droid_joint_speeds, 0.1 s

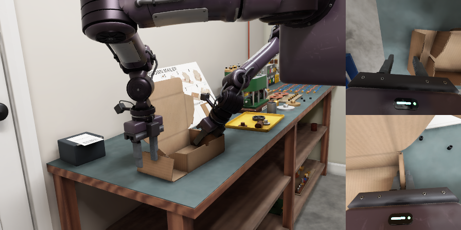R joints 70 39 -111 106 -29 -58 133, 505 -110 25, 66 -1 -75, -1 -100 0, 9. L joints 88 41 -109 96 -70 -4 145, 471 192 63, 0 0 -100, -1 -100 0, 50. Torso joints 764. Base. Camera -139 782 397, 63 -74 -24, -77 -64 -6

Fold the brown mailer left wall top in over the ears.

[0.00, 0.05, 0.09, 0.06, -0.12, -0.02, 0.03, 0.94, -0.07, 0.00, -0.22, -0.12, 0.26, -0.02, -0.13, 0.55, -0.026, 0.000, 0.000, 0.00]
